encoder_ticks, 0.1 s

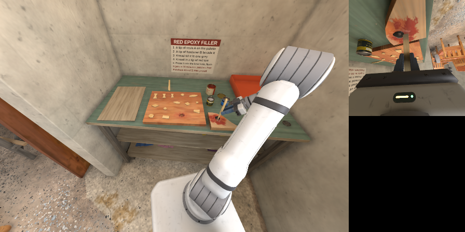R joints 53 28 106 43 74 -136, 445 -272 114, 34 63 -70, -87 49 1, 16. Torso joints 415. Base. Camera 1 134 626, 67 -14 -73, -21 -98 0
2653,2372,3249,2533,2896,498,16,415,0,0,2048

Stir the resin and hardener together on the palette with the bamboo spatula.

2641,2400,3201,2538,2898,516,7,415,0,0,2048
